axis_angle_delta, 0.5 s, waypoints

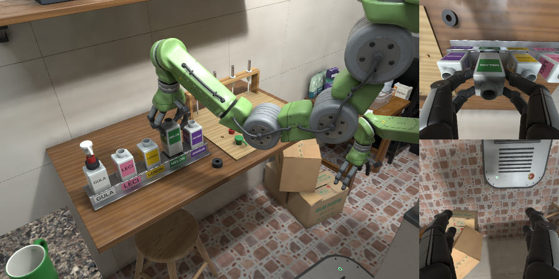R 251 -187 713, 0 0 -100, 0 100 0, 126, tips 18 -74 147, 18 74 147, -18 74 147, -18 -74 147. L 522 466 1061, 21 1 -98, -8 100 0, 45, tips 18 31 146, 18 -31 146, -18 -30 146, -18 31 146. Base. Camera -244 773 1584, 70 -41 -58, -53 -85 -3

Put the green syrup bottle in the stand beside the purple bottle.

right position: 0.0 0.0 0.0; rotation: 0.58 -0.81 -0.01 0.1
left position: 0.1 -0.1 -2.5; rotation: 0.98 -0.05 -0.18 0.1; gripper: 3.1; thumb: 0.0 -2.7 -0.9; index: 0.0 3.8 -1.6; middle: 0.0 3.8 -1.6; ring: 0.0 -3.8 -1.6
base: 0.0 0.0 0.0
